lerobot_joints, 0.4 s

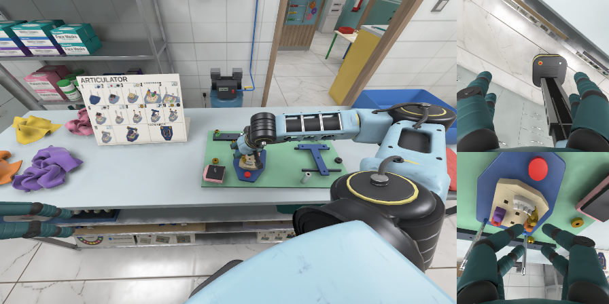R joints 59 85 -74 135 -129 72 162, 428 -318 95, 44 -12 -89, 26 97 0, 24, tips 19 -20 131, 19 21 131, -19 20 131, -19 -20 131. L joints 125 65 -100 128 -65 98 -27, 350 216 275, 0 0 -100, 0 -100 0, 112, tips 19 66 131, 19 -66 131, -19 -66 131, -19 66 131. Torso joints 737. Base. Head -33 50. Camera 117 -43 573, 54 -35 -76, -55 -84 0
{"right_j1.pos": 58.5, "right_j2.pos": 84.6, "right_j3.pos": -73.9, "right_j4.pos": 135.1, "right_j5.pos": -128.8, "right_j6.pos": 71.7, "right_j7.pos": 162.0, "right_grip.pos": 22, "right_thumb_x.pos": 18.6, "right_thumb_y.pos": -20.1, "right_thumb_z.pos": 131.1, "right_index_x.pos": 18.6, "right_index_y.pos": 20.6, "right_index_z.pos": 131.0, "right_middle_x.pos": -18.6, "right_middle_y.pos": 20.3, "right_middle_z.pos": 130.9, "right_ring_x.pos": -18.6, "right_ring_y.pos": -20.3, "right_ring_z.pos": 131.2, "left_j1.pos": 124.7, "left_j2.pos": 64.9, "left_j3.pos": -100.2, "left_j4.pos": 127.5, "left_j5.pos": -65.4, "left_j6.pos": 97.9, "left_j7.pos": -26.8, "left_grip.pos": 100, "left_thumb_x.pos": 18.6, "left_thumb_y.pos": 66.1, "left_thumb_z.pos": 131.0, "left_index_x.pos": 18.6, "left_index_y.pos": -66.1, "left_index_z.pos": 131.0, "left_middle_x.pos": -18.6, "left_middle_y.pos": -66.1, "left_middle_z.pos": 131.0, "left_ring_x.pos": -18.6, "left_ring_y.pos": 66.1, "left_ring_z.pos": 131.0, "t1.pos": 737.3, "forward.pos": 0.0, "left.pos": 0.0, "turn_left.pos": 0.0, "pan.pos": -33.2, "tilt.pos": 49.7}

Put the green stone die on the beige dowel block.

{"right_j1.pos": 63.5, "right_j2.pos": 85.2, "right_j3.pos": -68.7, "right_j4.pos": 132.4, "right_j5.pos": -115.4, "right_j6.pos": 74.9, "right_j7.pos": 147.8, "right_grip.pos": 25, "right_thumb_x.pos": 18.6, "right_thumb_y.pos": -22.1, "right_thumb_z.pos": 131.1, "right_index_x.pos": 18.6, "right_index_y.pos": 22.6, "right_index_z.pos": 131.0, "right_middle_x.pos": -18.6, "right_middle_y.pos": 22.3, "right_middle_z.pos": 130.9, "right_ring_x.pos": -18.6, "right_ring_y.pos": -21.5, "right_ring_z.pos": 131.2, "left_j1.pos": 124.7, "left_j2.pos": 64.8, "left_j3.pos": -100.2, "left_j4.pos": 127.5, "left_j5.pos": -65.4, "left_j6.pos": 97.9, "left_j7.pos": -26.8, "left_grip.pos": 100, "left_thumb_x.pos": 18.6, "left_thumb_y.pos": 66.1, "left_thumb_z.pos": 131.0, "left_index_x.pos": 18.6, "left_index_y.pos": -66.1, "left_index_z.pos": 131.0, "left_middle_x.pos": -18.6, "left_middle_y.pos": -66.1, "left_middle_z.pos": 131.0, "left_ring_x.pos": -18.6, "left_ring_y.pos": 66.1, "left_ring_z.pos": 131.0, "t1.pos": 737.3, "forward.pos": 0.0, "left.pos": 0.1, "turn_left.pos": 0.0, "pan.pos": -33.2, "tilt.pos": 49.7}
